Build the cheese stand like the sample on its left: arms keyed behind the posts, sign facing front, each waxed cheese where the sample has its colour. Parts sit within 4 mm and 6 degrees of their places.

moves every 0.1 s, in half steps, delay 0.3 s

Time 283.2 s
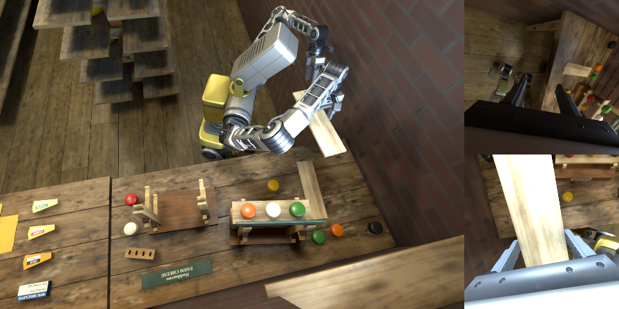C564 R590686377507598480403502476088e537651339 L607713453505590457511456411058e575686539

B500500432
R499498498 B500500428
B500500425
B500500422
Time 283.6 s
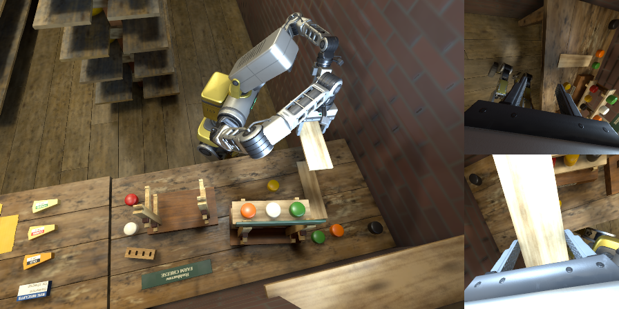C564 R579686363503598479400502495088e519651335 L610713434497590457494456410058e594686524

B500500419
B500500417
B500500416
B500500414
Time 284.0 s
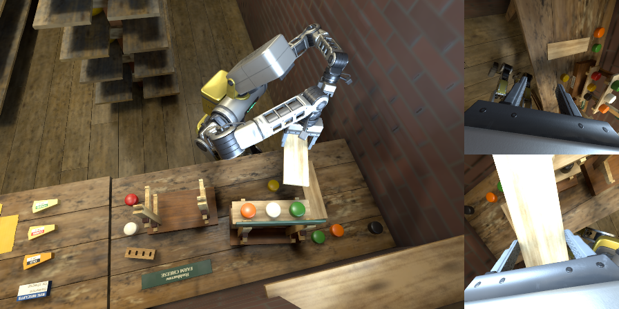C564 R561686348498598479402502518088e497651335 L608713411487590458474456414058e613686502

B500500413
B500500413
B500500413
B500500413
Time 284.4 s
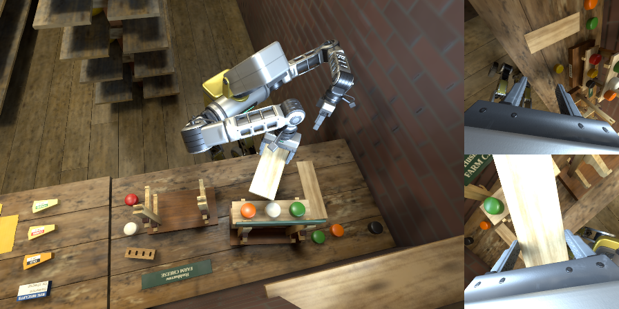C564 R538686337493598480409502542088e473651341 L600713386477590463453456423058e627686473

B500500414
B500500416
B500500418
B500500420
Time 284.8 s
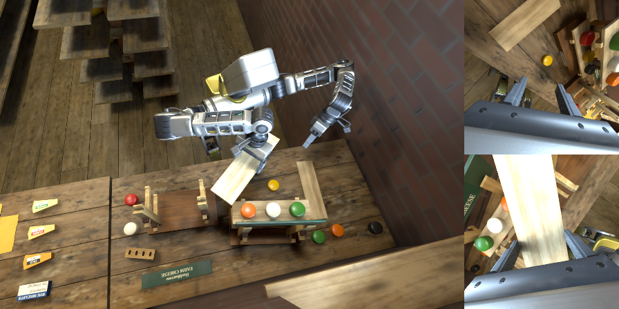C564 R513686332488598483423502564088e451651353 L585713364468590470435457438058e634686441

B500500423
B500500426
B500500429
B500500433
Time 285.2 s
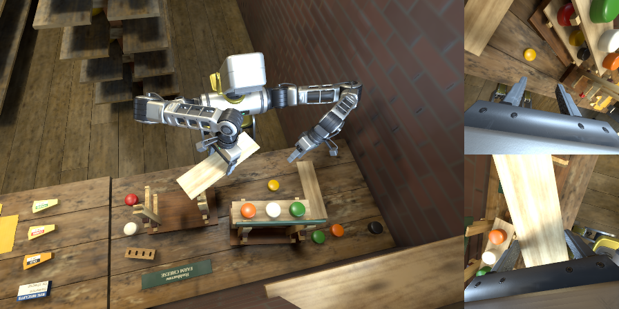C564 R490686333485598486440502580088e434651368 L567713347462590479422457455058e633686410

B500500437
B500500442
B500500446
B500500452
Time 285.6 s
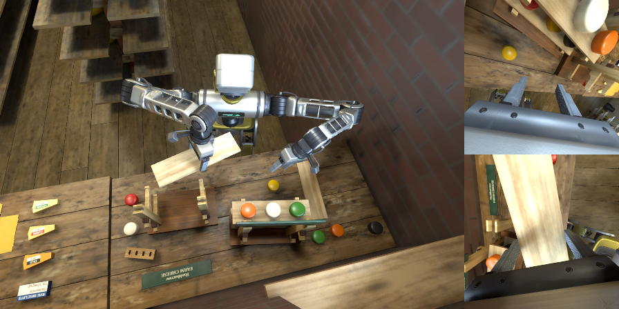C564 R469686340482598490460502591088e423651384 L547713336458590488414457473058e626686386

B500500457
R502500499 B500500463
B500500468
B500500474
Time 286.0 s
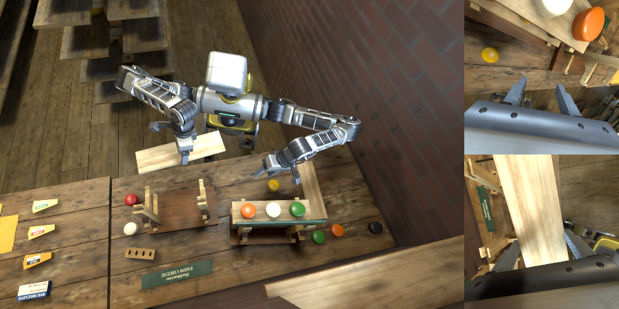C564 R458686345481598492471502596088e417651397 L535713332457590493411457484058e619686369

B500500481
L503500500 B500500487
R503498500 B500500493
hold
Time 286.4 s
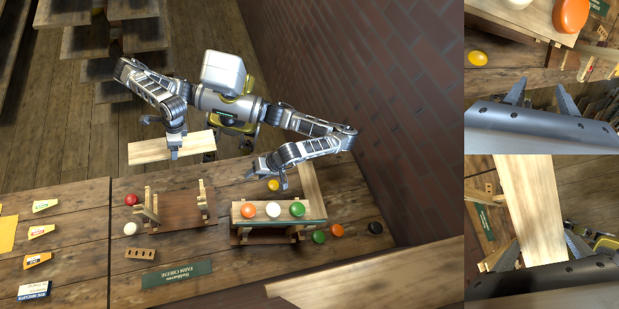C564 R451686349480598494479502598088e415651404 L527713330457590496410457492058e613686360

hold
R500500500
hold
hold
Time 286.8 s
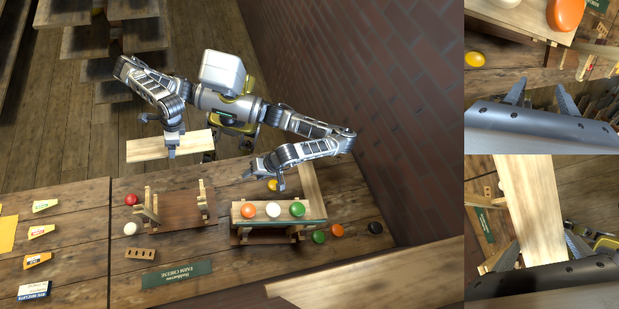C564 R450686350480598494480502598088e415651405 L526713330457590497410456493058e613686359

R500512510
R502528522
R500556536
R500584546
R499608547
R498620540
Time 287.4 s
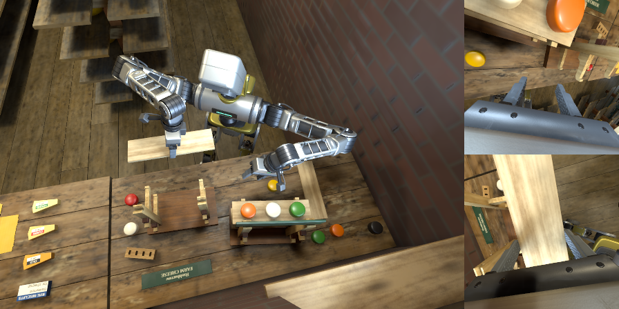C564 R450692354480598494480502598088e411652407 L526713330456590497410456493058e613686359

R498628520502502499500e476528486
R499626496e490528467
R499612460502502499500e505530445
R499594427
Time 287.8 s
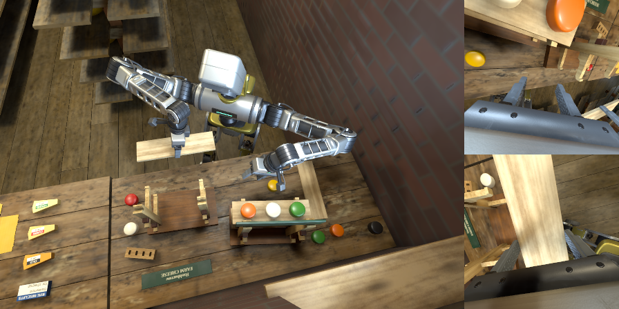C564 R450714362480598494481502598088e403658408 L526713330456590497410456493058e613686359

R498570397500504500500
R499550379
R500536373498502501500
R501528378497502500500
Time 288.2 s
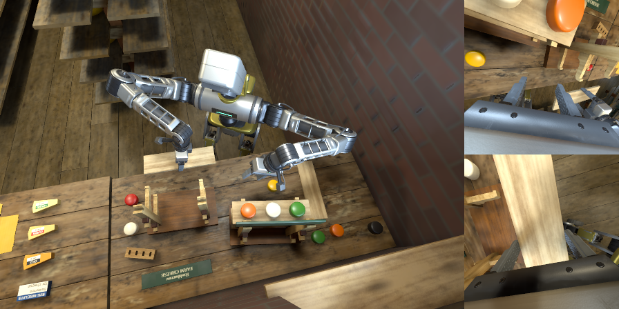C564 R450737351480598496482501598088e406665394 L526713330457590497410456493058e613686359

R503524396
R503524419497502500500
R502520448
R501516469
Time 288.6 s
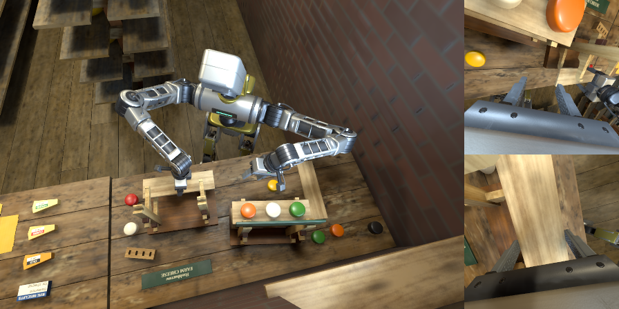C564 R450745326480598496485501599088e415674380 L526713330457590497410456493058e613686359

hold
R500502497
hold
R500498500
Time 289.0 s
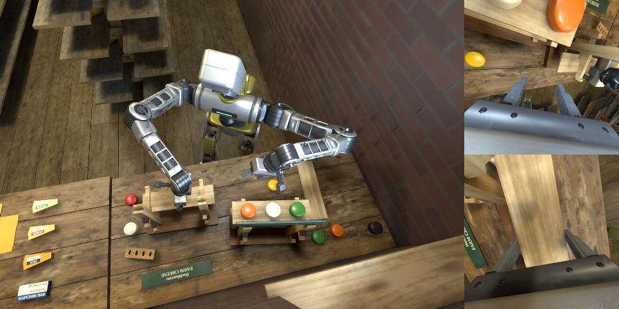C564 R450750316480598495485502599088e419678375 L526713330457590497410456493058e613686359

hold
R500500497
R502504496
R502506496
R501506494
R501506494
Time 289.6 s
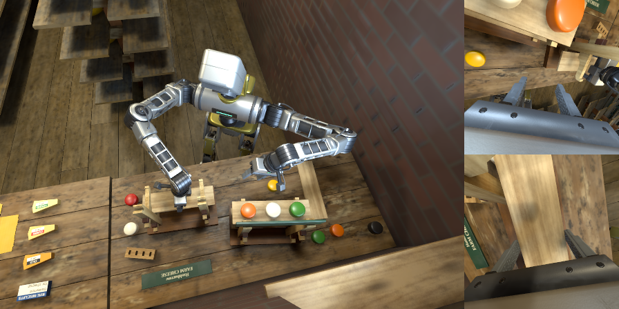C564 R450750316480598495485502599088e419679375 L526713330457590497410456493058e613686359

R501506494
R501506494
R501506494
R500508497
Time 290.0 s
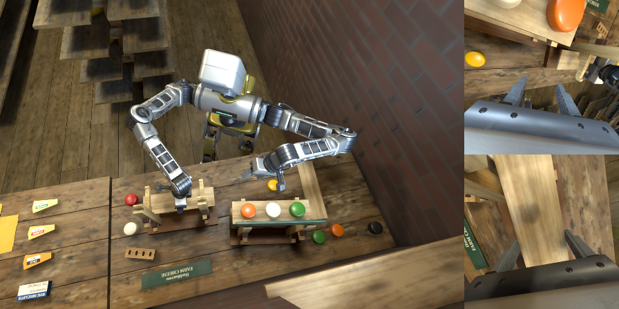C564 R450751315480598495485502599088e420680374 L526713330457590497410456493058e613686359

R502508499
R500510500
R500508500
R500508500
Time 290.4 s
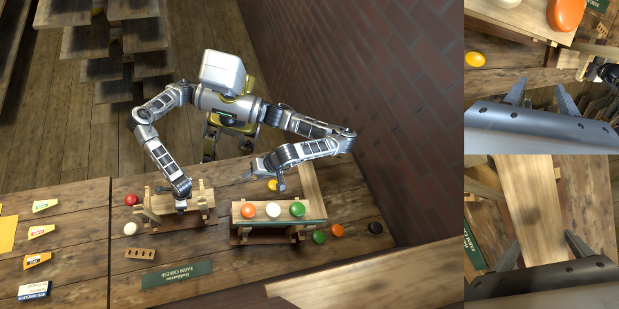C564 R450753314480598495485502599088e421681373 L526713330457590497410456493058e613686359

R500508500
R500506500
hold
hold
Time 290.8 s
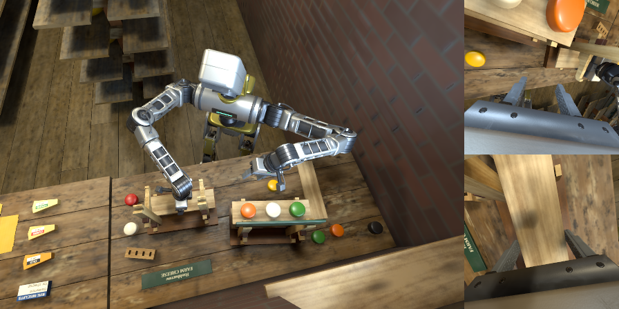C564 R450755314480598495485502599088e421682373 L526713330457590497410456493058e613686359

R500502500501500502514
hold
hold
hold
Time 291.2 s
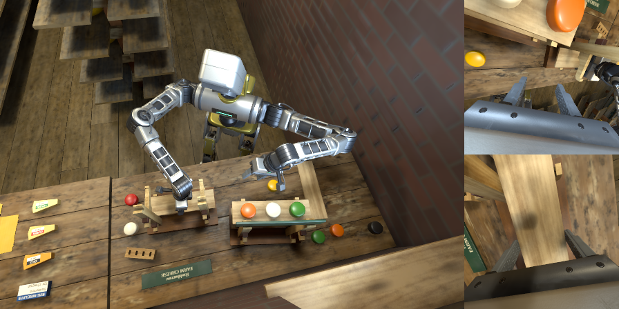C564 R450755314480598495485502599094e421682373 L526713330457590497410456493058e613686359

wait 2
R503484500
R507466502
R511446511498502497500
R512438529494504492500e482458532
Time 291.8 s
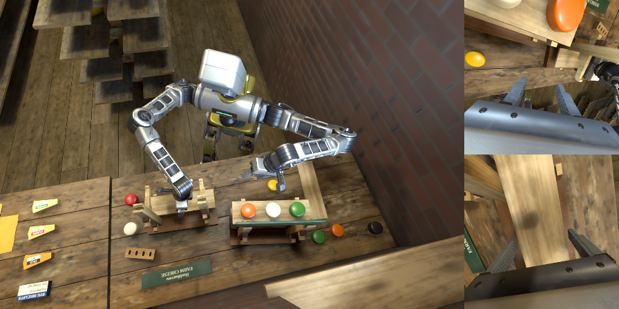C564 R450756314480598495485502599102e421681373 L526713330457590497410456493058e613686359

R500444556492508486500e452454553
R486458579491512482500e427462572
R468474586488516479500
R453486583489520476500
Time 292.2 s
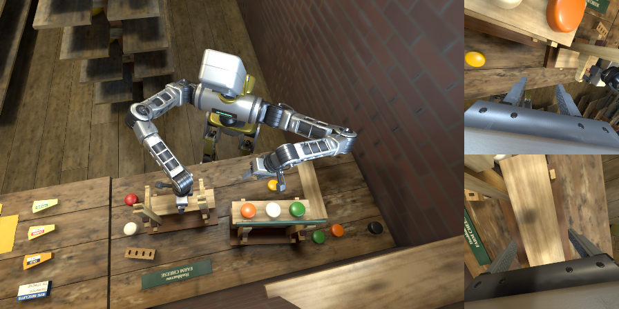C564 R452744318483598492488506599102e416673379 L526713330456590497410456493058e613686359

R440496572489520473500
R431502561489520473500
R421506549490520475500
R414510539492520473500
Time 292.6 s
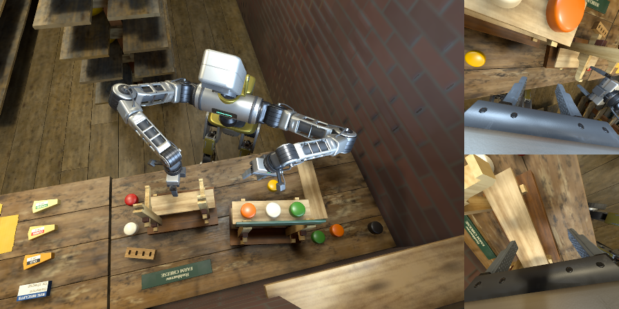C564 R445739335498599485501515599102e397672400 L526713330456590497410456493058e613686359

R405514528493522468500
R395518519492524463500
R387522507493526462500e471572589
R385526499493526462500e485556565
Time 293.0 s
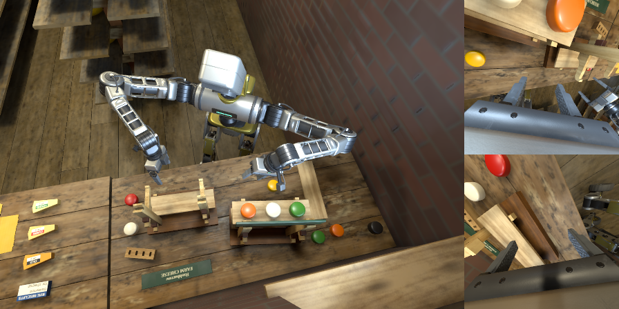C564 R428741345515596476520521596102e381686423 L526713330456590497410456493058e613686359

R385528486496524462500
R389530478497520464500
R398532470497516467500
R410536463498514471500
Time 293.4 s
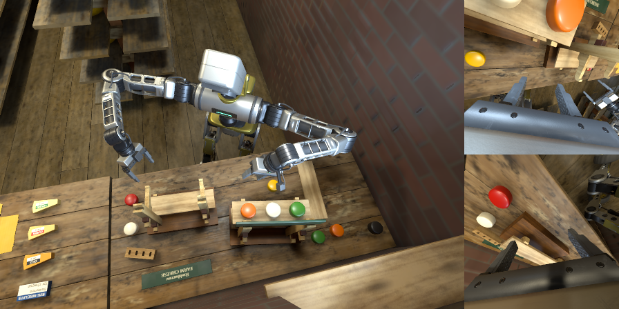C564 R404745346536587466542517589102e377698437 L526713330456590497410456493058e613686359

R426538457500512474500
R441542454500510480500
R466544456498508484500
R485542461497504487500
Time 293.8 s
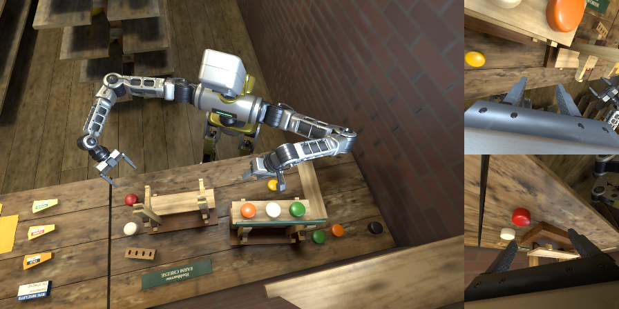C564 R384753340552576460555506583102e377701428 L526713330456590497410456493058e613686359

R501534469498502491500
R508524478
R507512489499500498500
hold
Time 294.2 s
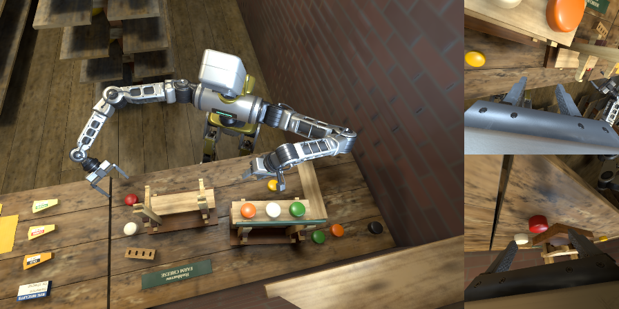C564 R377762331559569457559500581102e379706415 L526713330457590497410456493058e613686359

hold
R500500500
R502502499500500500487
R508510494
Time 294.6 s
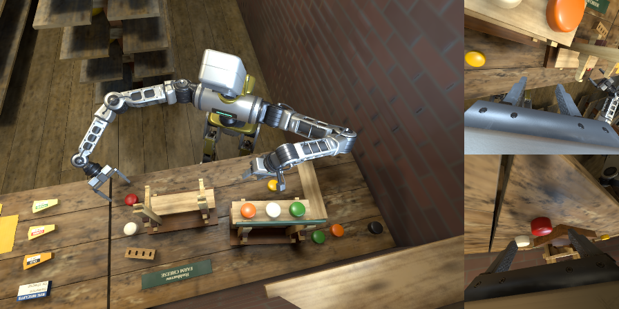C564 R378764329560568457559500581102e379707414 L526713330457590497410456493058e612686359

R516518488
R530532479498502501500
R539542472
R539544472
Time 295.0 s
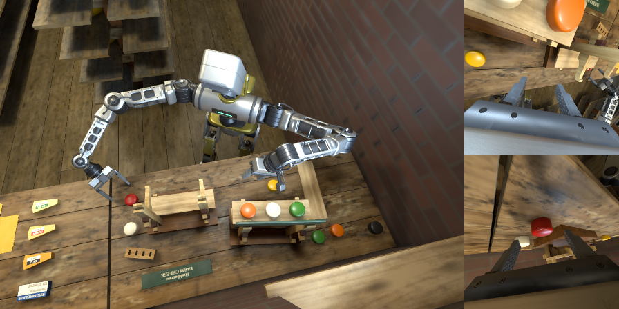C564 R380766328560568457559500581089e379708413 L526713330457590497410456493058e612686359

R533538477
R523526484
R514516492
R506508495
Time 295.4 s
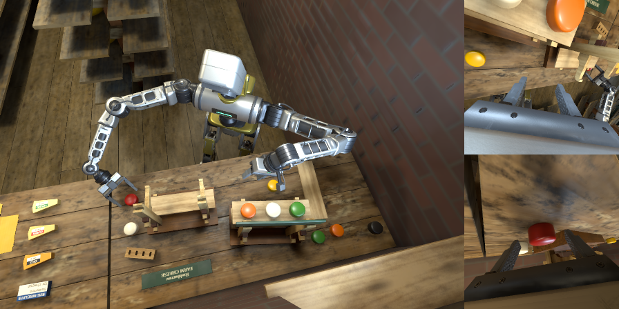C564 R388775322559568456559500580089e381711409 L526713330457590497410456493058e613686359

hold
hold
hold
R498500501500500500463
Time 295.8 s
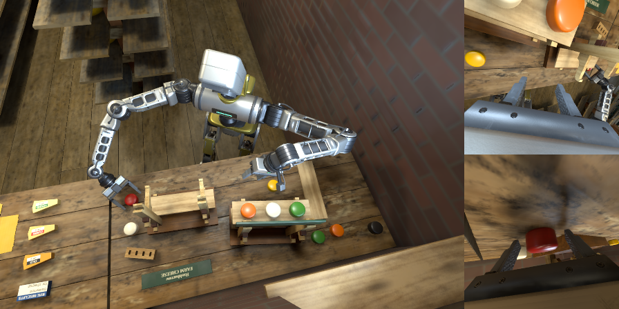C564 R390777321559568456559500580089e381712408 L526713330457590497410456493058e612686359

hold
hold
hold
hold
hold
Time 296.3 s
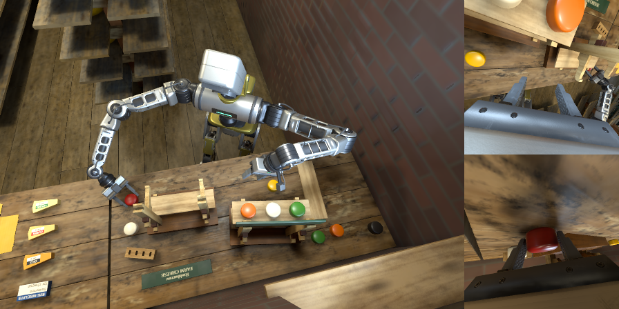C564 R389777321559568456559501580056e381712408 L526713330457590497410456493058e613686359

R500500500500500500495
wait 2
R500484500
R501466502
R510446510e490464523 Le499500498
R523438523
R542438538
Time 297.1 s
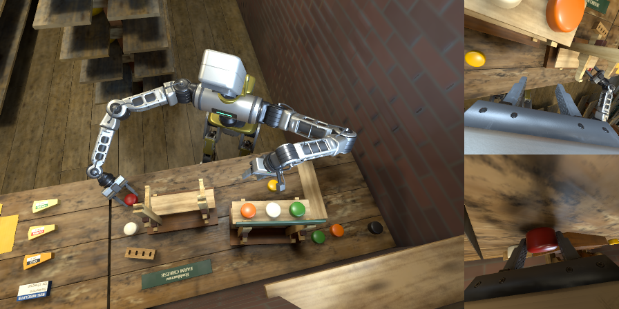C564 R389773321559568456560501580056e381711409 L526713330457590497410456493058e612686359

R562446553
R579452562502494499500
R595456566502490499500e490498569
R606458561502486499500
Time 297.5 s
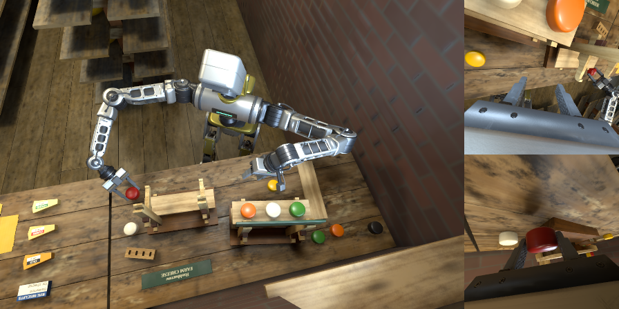C564 R398761329559568456560501580056e378703421 L526713330457590497410456493058e613686359

R614460555500484500500
R620464540499482498500
R625466524500482497500
R627470500500482497500e510466441
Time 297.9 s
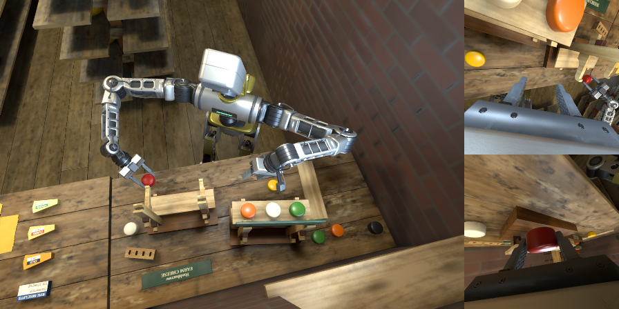C564 R419752341562568461553500585056e376702433 L526713330457590497410456493058e613686359

R626474475499482498500
R616480450497482500500
R605486430499484498500
R592492416499488498500
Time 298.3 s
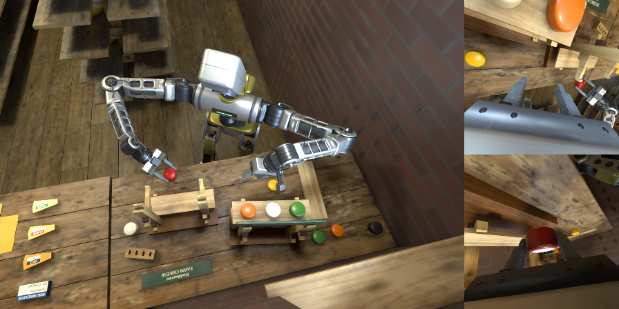C564 R446746342567567469541500591056e378696423 L526713330457590497410456493058e613686359

R580500414496490498500
R565506427494494499500
R551510442496496501500
R536510462
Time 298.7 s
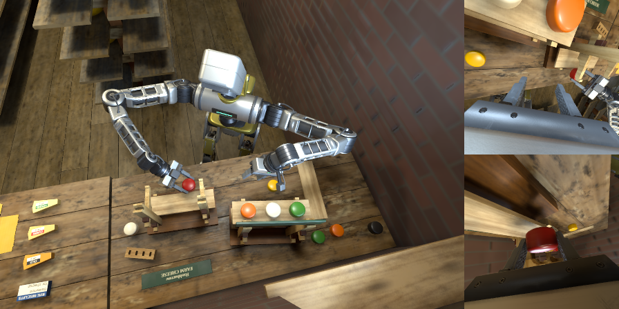C564 R466744326570567476532501595056e388692398 L526713330457590497410456493058e612686359

R522510480
R508504491
R503502498
hold
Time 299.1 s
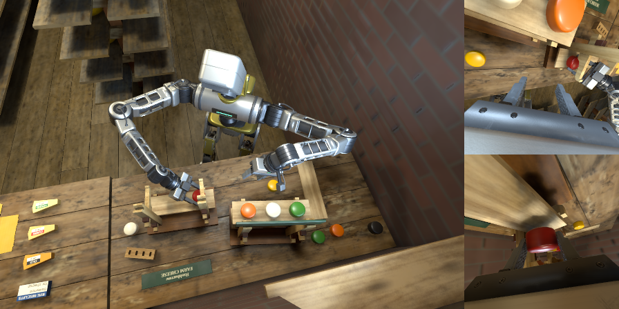C564 R475746317570567476530503595056e395693388 L526713330457590497410456493058e613686359

R500500500
hold
R498508501
R498518501499500498500
R500520500
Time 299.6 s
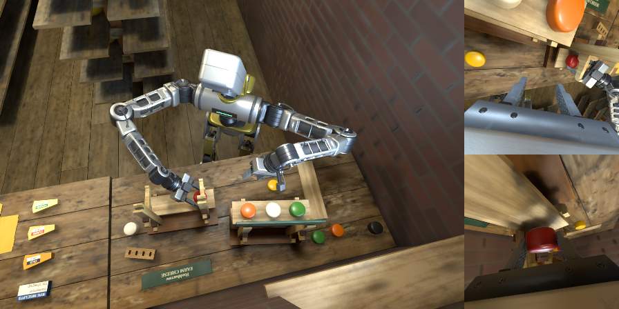C564 R475747317570567476530503595056e396693387 L526713330457590497410456493058e613686359

R499514498
R500508500
hold
hold
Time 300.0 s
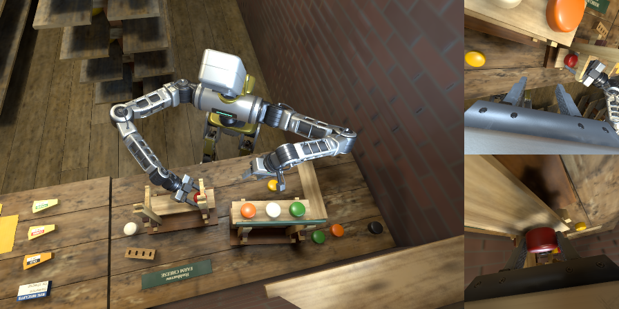C564 R475750317571566475530503595056e395696387 L526713330457590497410456493058e613686359

R500502500500500500500
R500500500
hold
hold
hold
R500500500500500500513
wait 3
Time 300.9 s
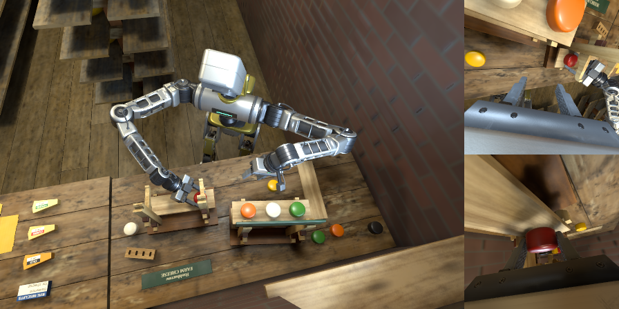C564 R475750317571566475530504595056e395696387 L526713330456590497410456493058e613686359

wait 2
R490490503 L508490494498498497530
R478478507 L519480482495494494500
R460462514 L535468467486488488500
R446448522 L551464452477484480500
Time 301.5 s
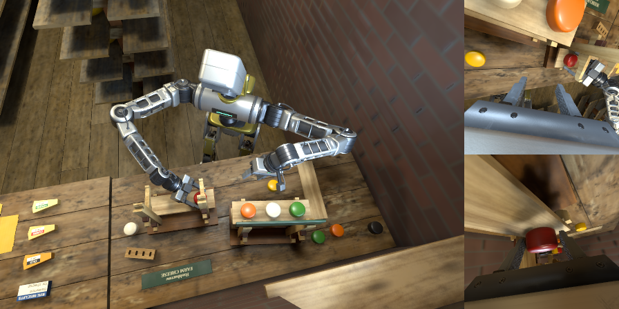C564 R475750317571566475530504595069e395695388 L526713330457590497410457493058e612686359

R436434535502500503500 L565462444471480472500
R431428549502500506500 L572466439468476469500
R434424565502500506500 L578470437467476470500e503486513
R438422576503500508500 L580476440469478473500e508496514
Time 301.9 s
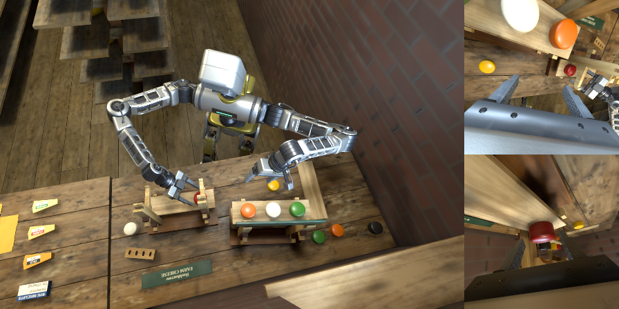C564 R464739322570567475530504595069e389691397 L537705320471593478406468488088e612683360

R444422584505500509500 L578484447478484482500e513508513
R448422586505498509500 L567496455487488490500e514514512
R451424589505498509500 L548502467
R452422591503500508500 L529502482
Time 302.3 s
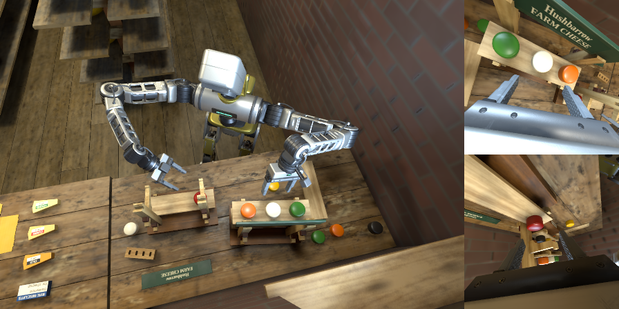C564 R452724335567570476531504595069e382686415 L551700309491590458404481479088e614683362

R453420590503500508500 L514502492
R455420589505498509500 L503500498500498500500
R457420582505498509500 L500500500
R458422573503500508500
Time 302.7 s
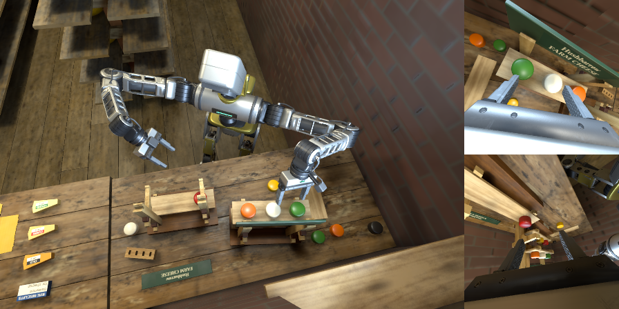C564 R441708354563574477530504595069e379687432 L560700303495589454404483476088e616685364

R464432561502500506500
R470444546
R479462529502498503500
R488476517
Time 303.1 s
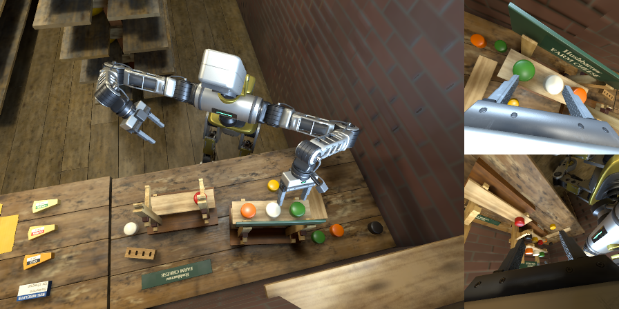C564 R432691371558578479530504595069e379688440 L560700303496589454405483476088e616685364

R496488508
hold
hold
hold
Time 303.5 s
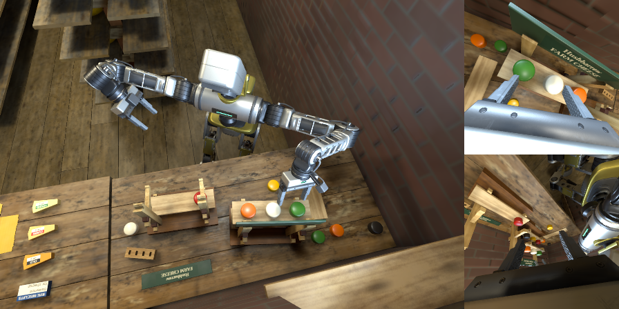C564 R429684377557580480529503596069e380686440 L560700303495589454405483476088e616685364

B500500504
B500500515
B500500531
R502500499 B500500546
L503500500 B500500558
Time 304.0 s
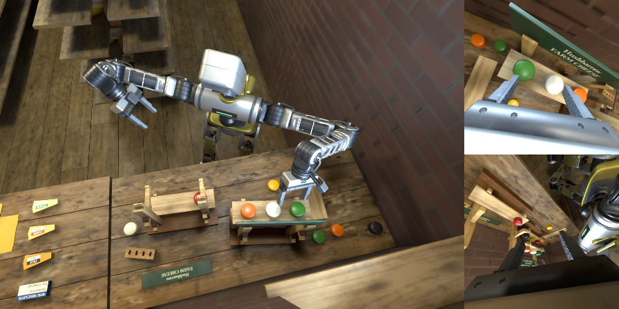C564 R429684376557580480528503596069e380686438 L561700303496589454405483475088e617685365

R502500499 L503500500 B500500566
R502500499 B500500571
L501500502 B500500570
B500500565
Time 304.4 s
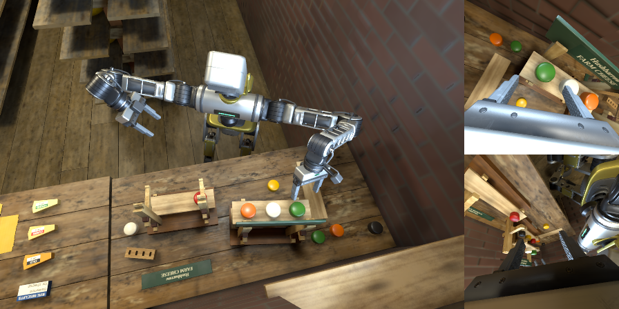C564 R438684365559580489514503599069e380686418 L579700312503589454409483461088e626685384

B500500556
B500500545
L499500498 B500500530
B500500513
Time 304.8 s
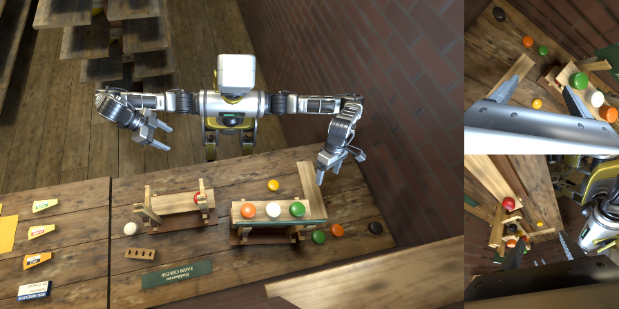C564 R452684353560580501494503600069e385686393 L602700329512589455419482444088e633685408

R497500500 L498500497
hold
hold
hold
